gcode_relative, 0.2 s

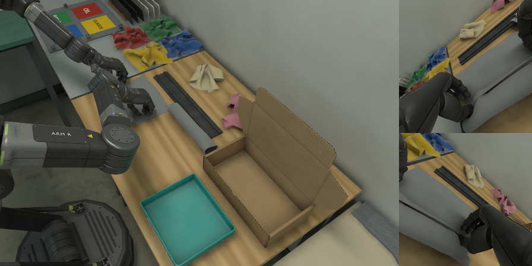R 471 28 24, 1 0 -100, 100 -1 1, 11, tips 15 35 124, 21 61 125, 4 61 125, -12 61 121, -28 63 109. L 466 223 24, 2 0 -100, -100 0 -2, 15, tips 15 -31 125, 20 -61 126, 4 -61 126, -13 -60 121, -28 -62 109. Base. Camera 211 -774 841, 36 55 -76, 84 -55 0

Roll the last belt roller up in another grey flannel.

T1 G91 G1 X2.2 Y-0.4 Z-0.2 A0.0 B0.0 C0.0 S18.7
T1 M100 (index) 0.0 1.7 0.1
T1 M100 (middle) -0.1 1.8 0.1
T1 M100 (ring) 0.0 1.9 0.0
T1 M100 (little) 0.0 1.3 0.0
T2 G91 G1 X1.9 Y0.0 Z0.3 A0.0 B0.0 C0.0 S18.7
T2 M100 (index) 0.6 -2.0 0.1
T2 M100 (middle) 0.1 -1.9 0.1
T2 M100 (ring) 0.0 -2.2 0.0
T2 M100 (little) -0.2 -2.1 0.0
